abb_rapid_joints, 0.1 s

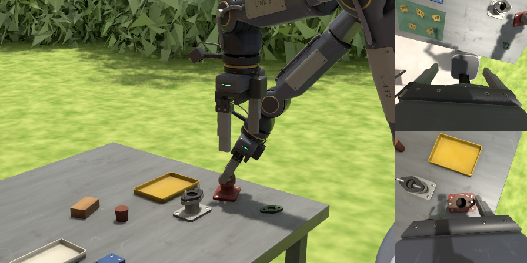R joints -3 44 -9 95 -15 12 -9, 610 -196 880, 48 13 -86, 28 -96 0, 69. L joints -26 22 -1 91 -18 77 31, 434 100 1092, 0 0 -100, 0 -100 0, 110. Torso joints 522. Camera 10 985 1411, 48 -82 -30, -87 -50 0
T_ROB_R: MoveAbsJ [-3.1,44.2,-8.6,94.8,-14.8,12.1,-9.1], vmax, fine, tool0;
T_ROB_R: g_MoveTo 68.6;
T_ROB_L: MoveAbsJ [-26.4,21.7,-0.9,91.1,-18.2,76.8,31.2], vmax, fine, tool0;
T_ROB_L: g_MoveTo 110.0;
Set_torso [522.1];

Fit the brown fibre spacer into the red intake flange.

T_ROB_R: MoveAbsJ [-3.3,44.2,-8.8,94.8,-14.9,12.2,-9.0], vmax, fine, tool0;
T_ROB_R: g_MoveTo 80.6;
